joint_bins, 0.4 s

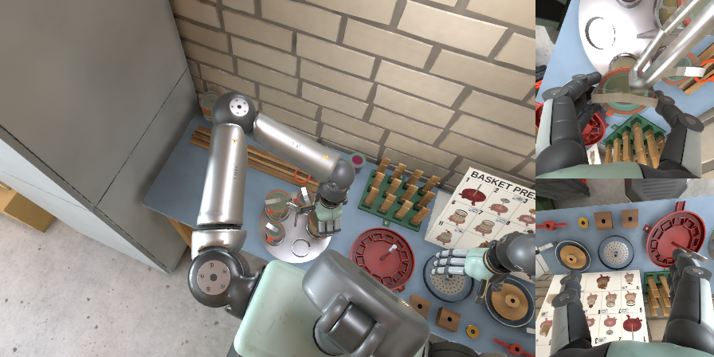R joints 143 63 -127 142 -80 23 73, 351 -291 267, -1 0 -100, 0 100 0, 126, tips 0 -75 145, 23 74 147, 0 74 147, -23 74 147. L joints 104 25 -115 122 -67 1 39, 404 94 122, -1 1 -100, 83 56 -1, 80, tips 0 50 145, 23 -40 146, 0 -48 147, -23 -39 146. Torso joints 780. Base. Camera -22 76 1291, 37 18 -91, 41 -91 -1

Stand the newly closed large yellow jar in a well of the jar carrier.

128 128 128 128 128 128 128 255 128 128 128 128 128 128 128 128 128 128 128 128 121 126 124 124 131 120 125 132 128 128 128 128 128 128 128 128 128 128 128 128 128 128 128 128
